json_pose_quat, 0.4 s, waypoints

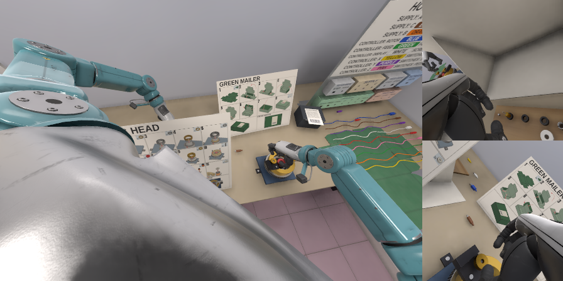R 449 -14 126, 1 0 -100, 39 92 1, 19, tips 16 23 106, 17 71 107, 6 43 74. L 282 460 106, 0 0 -100, 4 100 0, 11, tips 17 -28 107, 18 -66 107, 6 -44 74. Base. Head 39 58. Camera 86 43 674, 41 33 -85, 63 -78 0
{"right": {"position": [0.449, -0.014, 0.126], "rotation": [0.002, 0.201, 0.979, 0.003], "gripper": 0.019, "thumb": [0.016, 0.023, 0.106], "index": [0.017, 0.071, 0.107], "middle": [0.006, 0.043, 0.074]}, "left": {"position": [0.282, 0.460, 0.106], "rotation": [0.000, -0.021, -1.000, 0.002], "gripper": 0.011, "thumb": [0.017, -0.028, 0.107], "index": [0.018, -0.066, 0.107], "middle": [0.006, -0.044, 0.074]}, "base": [0.000, 0.000, 0.000], "head": [0.681, 1.017]}

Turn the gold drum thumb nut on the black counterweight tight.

{"right": {"position": [0.450, -0.015, 0.100], "rotation": [0.002, 0.201, 0.979, -0.002]}, "left": {"gripper": 0.012, "index": [0.018, -0.066, 0.108]}}
